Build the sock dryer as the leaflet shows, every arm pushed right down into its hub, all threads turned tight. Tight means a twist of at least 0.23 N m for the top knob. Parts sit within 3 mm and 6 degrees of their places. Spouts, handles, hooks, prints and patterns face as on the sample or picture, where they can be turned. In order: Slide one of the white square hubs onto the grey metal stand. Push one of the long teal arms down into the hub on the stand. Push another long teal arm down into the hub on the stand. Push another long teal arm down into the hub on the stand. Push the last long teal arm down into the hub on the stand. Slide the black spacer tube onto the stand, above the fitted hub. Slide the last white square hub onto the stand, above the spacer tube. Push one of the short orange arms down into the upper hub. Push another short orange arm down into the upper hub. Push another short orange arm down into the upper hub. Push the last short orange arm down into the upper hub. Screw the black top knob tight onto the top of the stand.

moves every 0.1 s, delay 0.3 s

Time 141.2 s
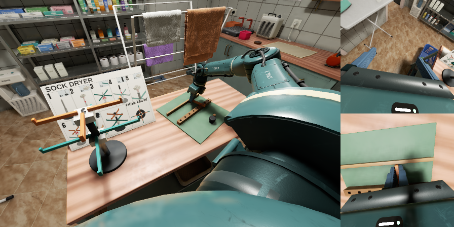C544 R528628416482597515563500577009e564542345 L356557217438564546559500580110e424516125 E457544

R500488500
R499477499500499500500
R495478496500493500500
R489485493500486500500
R483488490499482500500
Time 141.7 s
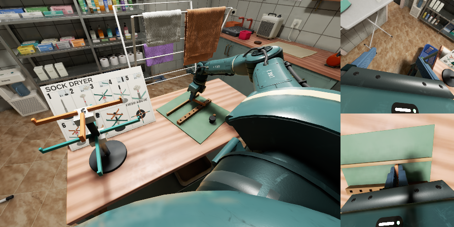C544 R528625416482597515563500578008e564541344 L356557217438564546559500580110e424516125 E457544

R477487486499481500500
R473486483500481500500
R471485482500481500500e497491500
R470485480499481500500
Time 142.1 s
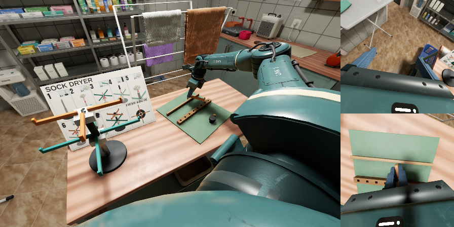C544 R523618412479597511545500589008e567539344 L356557217438564546559500580110e424516125 E457544

R468484479499481501500
R468484478500481501500
R468484478500481500500
R467483478500481500500
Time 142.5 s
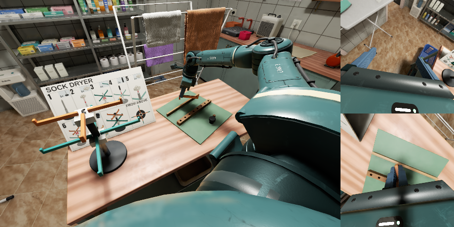C544 R510612404477597504517500599008e566536344 L356558217438564546559500580110e424516125 E457544

R467483478499482500500
R467482477499482500500
R466482477499481501500e482490505
R467482477500481501500
